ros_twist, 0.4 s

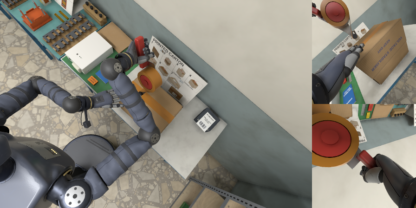R 671 -186 1367, 77 -64 0, 48 58 -66, 0, tips 26 62 107, 21 41 76, 6 36 72, -8 31 68, -23 42 88. L 439 -97 1085, 21 -20 -96, -79 54 -29, 24, tips 56 -104 74, 27 -144 97, 3 -142 112, -17 -144 97, -40 -123 85. Base. Camera 284 -319 1969, 30 3 -95, 49 -86 13

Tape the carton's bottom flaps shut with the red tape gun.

right_twist: {linear: {x: 0.015, y: -0.298, z: -0.003}, angular: {x: 0.25, y: 0.25, z: -0.24}}
right_gripper: {position: 0.000}
right_thumb: {thumb_x: 0.000, thumb_y: 0.000, thumb_z: 0.000}
right_index: {index_x: 0.000, index_y: 0.000, index_z: 0.000}
right_middle: {middle_x: 0.000, middle_y: 0.000, middle_z: 0.000}
right_ring: {ring_x: 0.000, ring_y: 0.000, ring_z: 0.000}
right_little: {little_x: 0.000, little_y: 0.000, little_z: 0.000}
left_twist: {linear: {x: 0.056, y: 0.017, z: 0.025}, angular: {x: -0.80, y: 0.45, z: 0.44}}
left_gripper: {position: 0.029}
left_thumb: {thumb_x: 0.000, thumb_y: 0.000, thumb_z: 0.000}
left_index: {index_x: 0.000, index_y: 0.000, index_z: 0.000}
left_middle: {middle_x: 0.003, middle_y: -0.019, middle_z: -0.017}
left_ring: {ring_x: 0.000, ring_y: 0.000, ring_z: 0.000}
left_little: {little_x: 0.000, little_y: 0.000, little_z: 0.000}
cmd_vel: {linear: {x: 0.000, y: 0.000}, angular: {z: 0.000}}
